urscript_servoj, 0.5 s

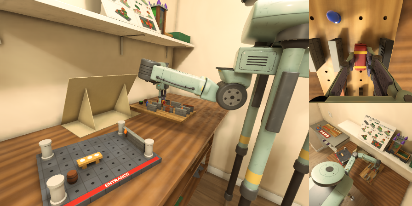R joints -14 102 89 98 78 89 -74, 650 -303 66, 0 0 -100, -18 -98 0, 25. Torso joints 619. Base. Camera 254 662 355, 41 -87 -28, -90 -44 6
servoj([-0.2476, 1.7758, 1.5573, 1.7106, 1.3688, 1.5505, -1.2858])
rq_move(202)
set_torso([0.619])
set_base([0.000, 0.000, 0.0000])

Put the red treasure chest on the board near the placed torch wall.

servoj([-0.4672, 1.8516, 1.4217, 1.8623, 1.2630, 1.6258, -1.2123])
rq_move(255)
set_base([0.000, 0.000, -0.0001])
